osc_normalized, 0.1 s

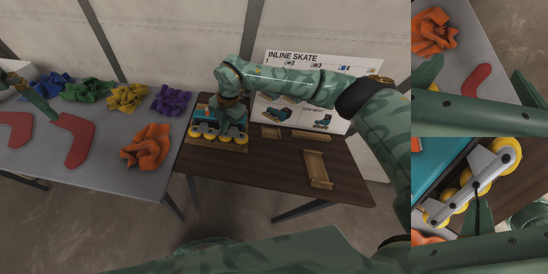R 492 -133 908, -6 1 -100, -75 -66 3, 3. L 398 320 1108, 0 0 -100, -45 89 0, 110. Base. Camera 159 -11 1317, 60 -10 -80, -16 -99 0

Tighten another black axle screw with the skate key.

[0.028, 0.005, 0.005, -0.003, -0.005, -0.334, 1.00, 0.000, 0.000, 0.000, 0.000, 0.000, 0.000, -1.00, 0.000, 0.000, 0.000]
